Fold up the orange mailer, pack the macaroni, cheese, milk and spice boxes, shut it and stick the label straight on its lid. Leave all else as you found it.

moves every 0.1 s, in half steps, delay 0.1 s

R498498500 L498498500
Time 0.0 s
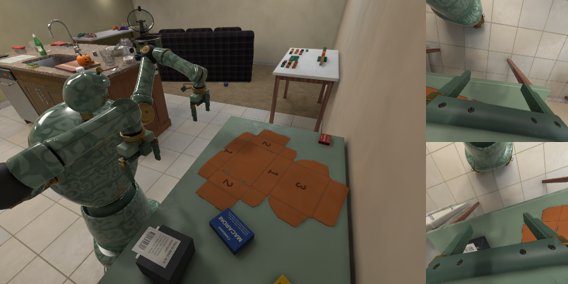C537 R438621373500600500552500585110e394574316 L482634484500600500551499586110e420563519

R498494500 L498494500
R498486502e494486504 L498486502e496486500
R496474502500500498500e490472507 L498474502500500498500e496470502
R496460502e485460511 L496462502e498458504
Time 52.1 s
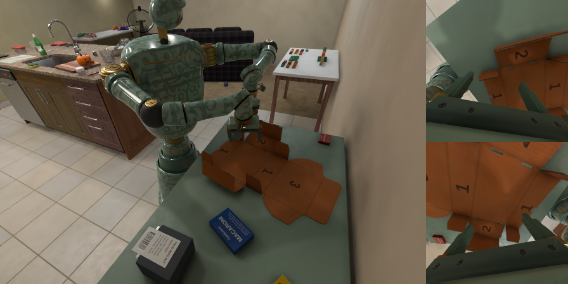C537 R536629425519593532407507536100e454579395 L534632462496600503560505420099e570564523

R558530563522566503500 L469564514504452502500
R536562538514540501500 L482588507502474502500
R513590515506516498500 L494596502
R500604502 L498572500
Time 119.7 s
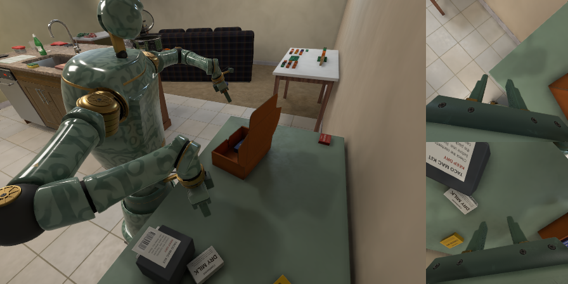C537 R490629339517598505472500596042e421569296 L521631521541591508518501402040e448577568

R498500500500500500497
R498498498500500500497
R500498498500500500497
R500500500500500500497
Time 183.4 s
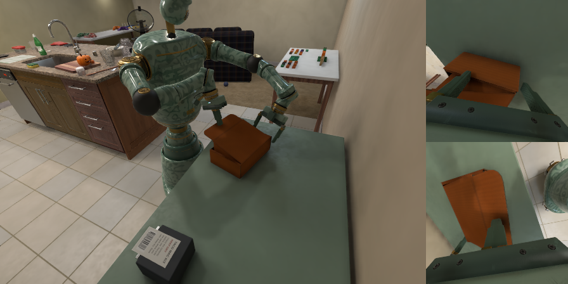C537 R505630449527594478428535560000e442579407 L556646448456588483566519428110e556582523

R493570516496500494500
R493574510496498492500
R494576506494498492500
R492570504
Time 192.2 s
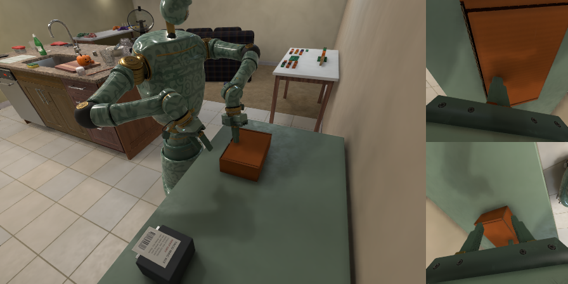C537 R489623400548587491437541566060e391583402 L523642431509595470571473435000e546566510

L502504502500498500500
hold
hold
L506470504
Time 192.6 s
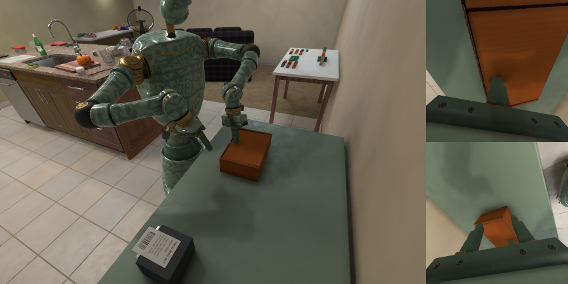C537 R489623400548587491437541566060e391583402 L523642431509595470572473436000e546566510

L514440507
L535434514
L556450525
L570460528
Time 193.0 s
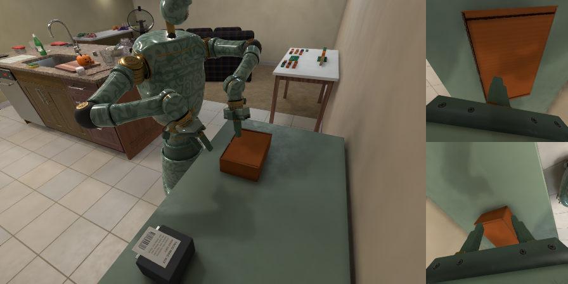C537 R489623400548587491437541566060e391583402 L530631434509595470572473436000e551559516

L572464528
L570464530
L566466528
L541478518
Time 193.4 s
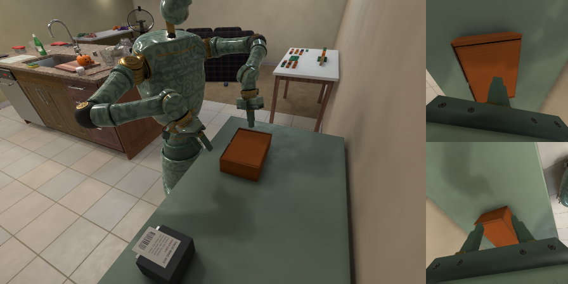C537 R490623400548587491437541566060e391583402 L544624439509595470572473436000e557557525

hold
hold
hold
hold
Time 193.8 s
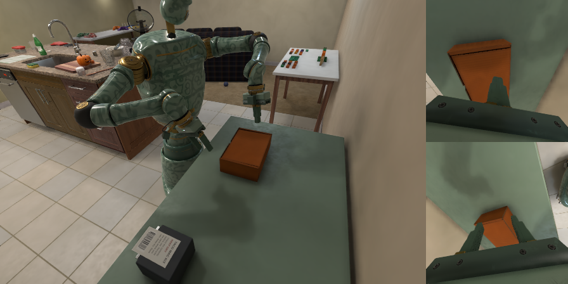C537 R490623400548588491437541566060e391583402 L547622440509595470572473436000e558557527

hold
L500500500
B500499500
B499493500
B497481500
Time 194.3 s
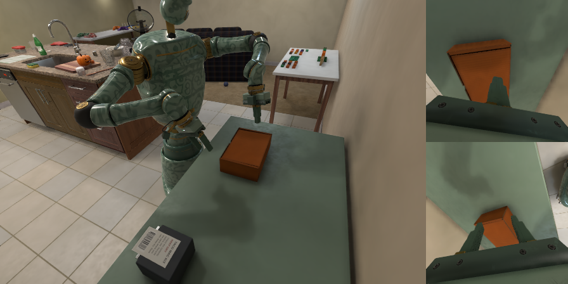C537 R489623399547588491437541565060e390583402 L547623440509595470572473436000e557557526

B496470500
B495466500
B495470500
B497480501
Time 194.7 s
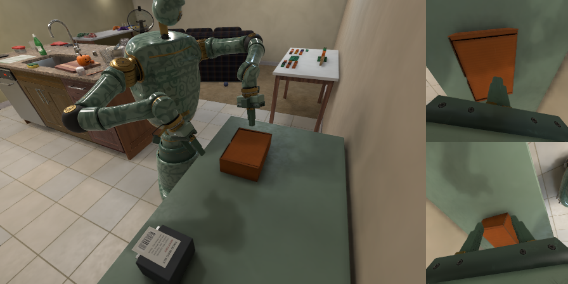C537 R479623391548587491437541566060e380583394 L537623432509595470572473436000e547557518

hold
hold
hold
hold
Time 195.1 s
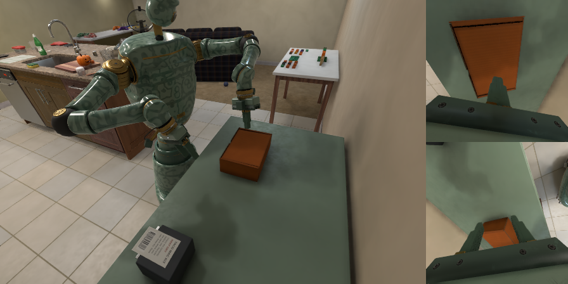C537 R477623390548588491436541565060e379583392 L535623430509595470572473436000e545557517

hold
hold
hold
hold
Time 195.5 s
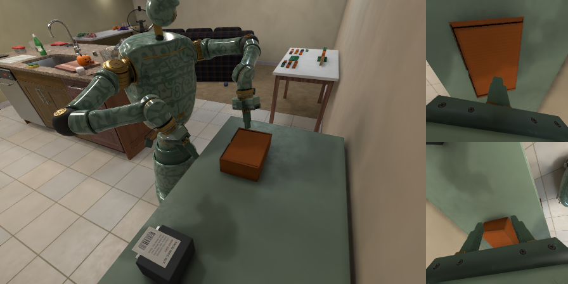C537 R477623390548588491436541565060e379583392 L535623430509595470572473436000e545557517

hold
R474500463492498496497
R450500429486494493494
R439500413483492491500
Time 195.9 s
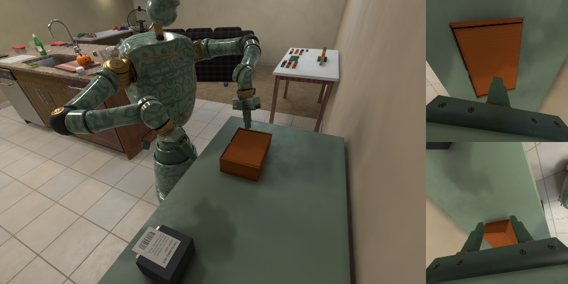C537 R472623382550586488436546562054e372582394 L535623430509595470572473436000e545557517

R439500411481492489497
R439502413481494489500
R439500413481494491497
R441500413481494491500
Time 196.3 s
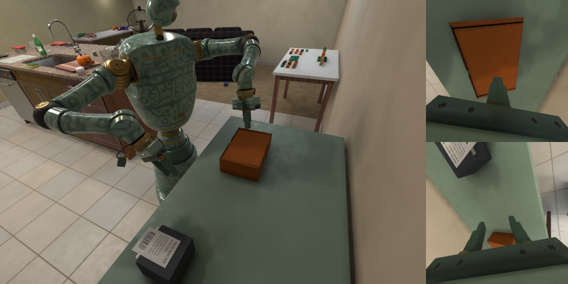C537 R458623361558579479437560550048e359578399 L535623430509595470572473436000e545557517

R441500413479492491497
R439500415481492491500
R439500415481494491497
R441500413481494491500
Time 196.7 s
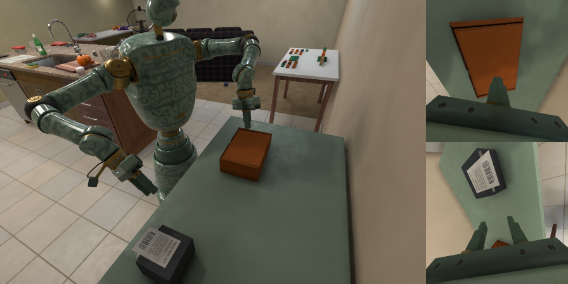C537 R446624345563572472439569540042e353575402 L535623430509595470572473436000e545557517

R445502417479492489500
R466518428479492481500
R485532441479496475500
R496526464485500483500
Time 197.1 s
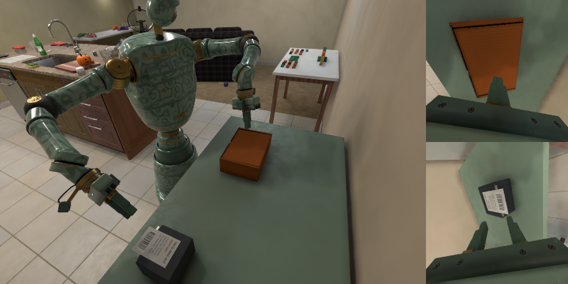C537 R438627328573559466448581527042e354578402 L535623430509595470572473436000e545557517

R497510488494500494497
R500500502498500500497
hold
hold
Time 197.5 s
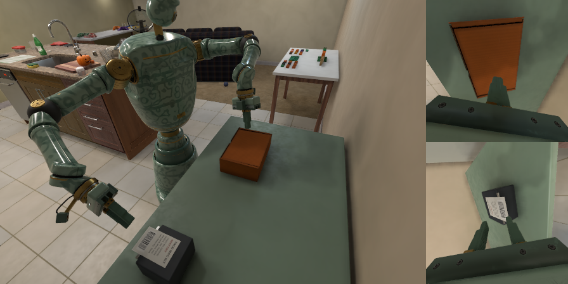C537 R438628327575556463450583524039e354579402 L535622430509595470572473436000e545557517

hold
hold
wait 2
R502514500495498490500
R504526498491498479497
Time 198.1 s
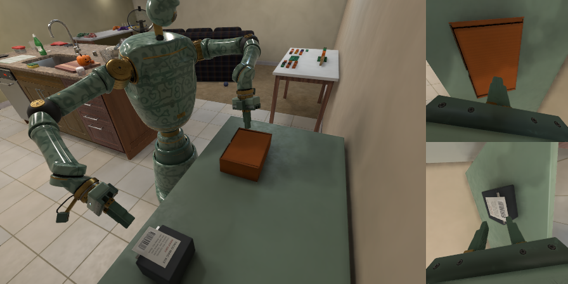C537 R438630327576553463452585523039e354580402 L535623430509595470572473436000e545557517

R504534494488498475500
R506532492489500477496e509572514
R519532485491500482500e525588513
R533530478493502488500e543584508
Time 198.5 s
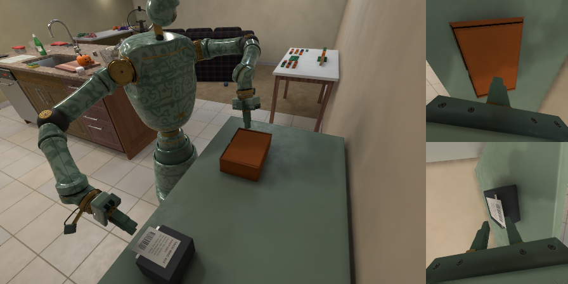C537 R440637325584538461466593516034e357594404 L535623430509595470572473436000e545557517

R535518482496502492500
R523506491498502496488
R510494497
R504492500e502502500
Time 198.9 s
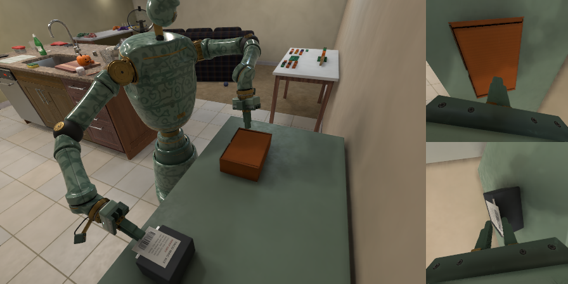C537 R446639322585534459470594515022e363601404 L535622430509595470572473436000e545557517

R500492500e500504502
hold
hold
R500500500500500500478
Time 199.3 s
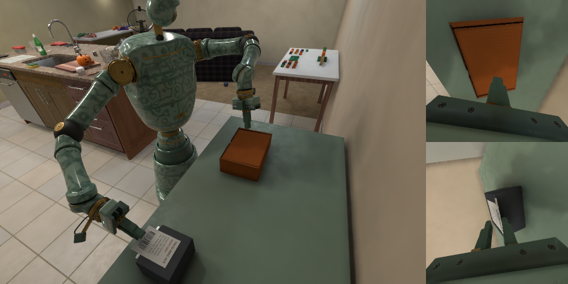C537 R446638322585534459470594515022e363601404 L535623430509595470572473436000e545557517

R500500500
hold
hold
hold
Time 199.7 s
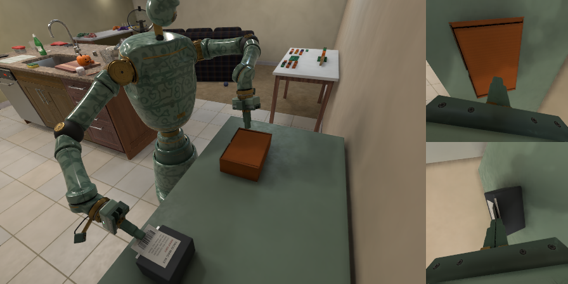C537 R446639322585534459470594515000e363601404 L535623430509595470572473436000e545557517

hold
R502488500
R504476500
R506462498e496486496
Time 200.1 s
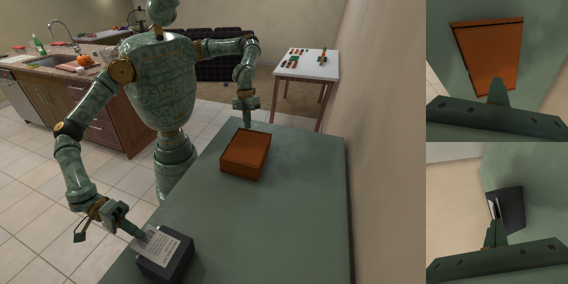C537 R446635321585534459469594515000e362600404 L535623430509595470572473436000e545557517

R506448498e492482496
R496424502e478468497
R491414513e466458500
R514440541e464452502
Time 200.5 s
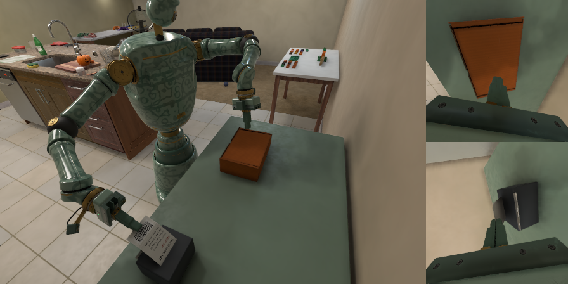C537 R446620323585534459470594515000e358594404 L535623430509595470572473436000e545557516

R546478569
R559498577
R556500571500498500500
R546498559
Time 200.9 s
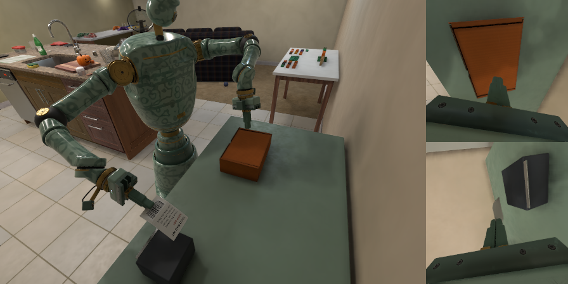C537 R457619337585534459469594515000e354585403 L535623430509595470572473436000e545557517

R537498550
R533498542
R530500540
R528500538
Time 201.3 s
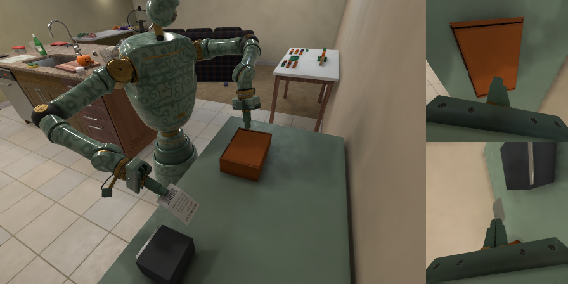C537 R464619346585534460469594514000e355585402 L535623430509595470572473436000e545557517

R537498550e510540505
R554498569
R563498580
R565498584
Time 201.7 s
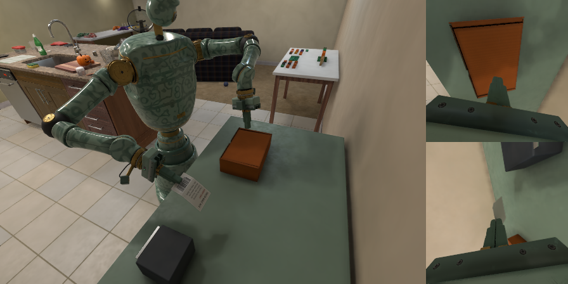C537 R475619360585534460469594515000e359597404 L535623430509595470572473436000e545557517

R567496584
R567498584
R567498586
R565498586
